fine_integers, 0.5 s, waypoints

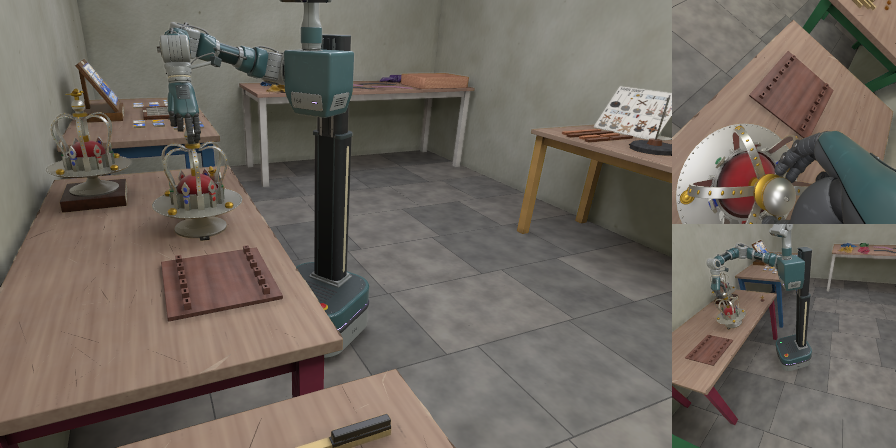R 583 -34 1023, -21 -31 -93, 52 77 -38, 43, tips 15 18 124, 24 76 125, 6 76 126, -10 40 66, -21 39 59. Base. Camera 1420 993 1308, -77 -49 -40, -55 84 3
58312,-3358,102301,-8689,-28435,5533,4292,1498,1800,12426,2419,7564,12530,620,7620,12551,-979,4006,6583,-2116,3874,5942,0,0,0

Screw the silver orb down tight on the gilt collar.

58118,-3408,102236,7786,-30836,5921,4315,1486,1739,12426,2416,7626,12527,617,7626,12547,-987,4025,6542,-2154,3956,5883,10,0,-2
